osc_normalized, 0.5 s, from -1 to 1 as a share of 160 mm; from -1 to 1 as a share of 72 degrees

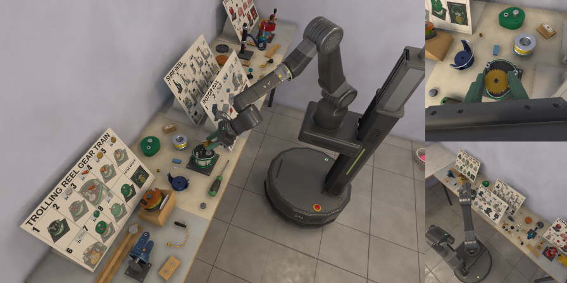R 516 506 949, 65 23 -72, 33 -94 0, 40. Base. Camera 228 1155 1822, 24 -59 -77, -92 -39 0

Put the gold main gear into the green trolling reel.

[-0.001, 0.015, -0.043, 0.000, 0.000, 0.000, 0.45, 0.000, 0.000, 0.000]
